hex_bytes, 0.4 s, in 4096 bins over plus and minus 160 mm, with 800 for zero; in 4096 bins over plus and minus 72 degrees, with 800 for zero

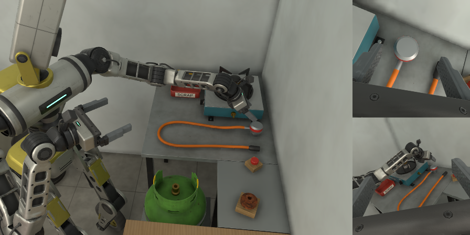R -162 587 637, 77 7 64, 63 10 -77, 110. L 321 877 978, 66 75 6, 9 0 -100, 80. Base. Camera 1017, 1 68 73, 100 -1 0

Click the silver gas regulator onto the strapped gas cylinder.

8008008008008008000007B97E09AD8517B27A845D800800800
